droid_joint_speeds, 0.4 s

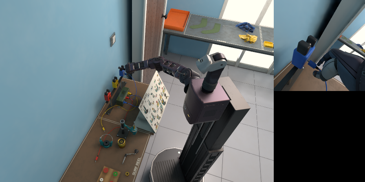R joints 37 67 -57 50 43 -65 121, 372 -661 169, 18 -10 -98, -49 -87 0, 9, tips 12 25 104, 13 55 105, 6 37 62, -8 34 55, -18 33 50. Torso joints 853. Base. Camera 534 603 1373, -13 -65 -74, -99 17 2

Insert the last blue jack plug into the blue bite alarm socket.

[-0.02, 0.03, 0.00, 0.05, 0.01, -0.01, 0.02, 0.89, 0.000, 0.000, 0.000, 0.000, 0.000, 0.000, 0.000, 0.000, 0.000, 0.000, 0.000, 0.000, 0.000, 0.000, 0.000, 0.000, 0.000, 0.000, 0.000]
